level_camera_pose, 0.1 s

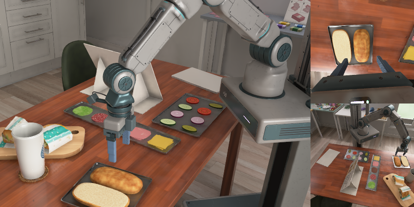R -74 586 855, 1 100 0, 32 -1 95, 88. Base. Camera 717, 2 45 89, 100 -5 0
R481647464501600500532499595088 B500500500

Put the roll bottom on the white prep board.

R476653453501600499538501593088
